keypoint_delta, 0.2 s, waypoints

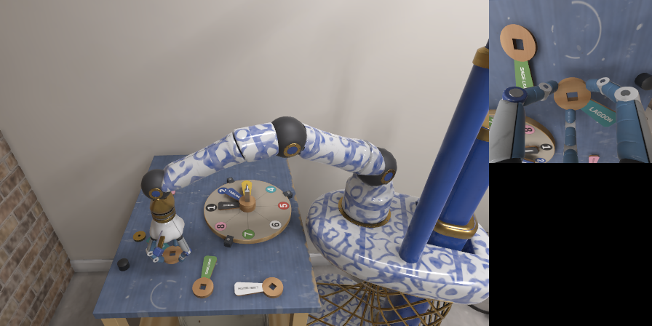R -219 721 580, 0 100 -1, -85 0 52, 50, tips 0 -30 146, 30 17 146, -31 18 146. Base. Camera 784, -1 58 82, 100 2 0

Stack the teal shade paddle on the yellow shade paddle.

R532479535479501499522501505t500521490i471482485m530483486 B500500500
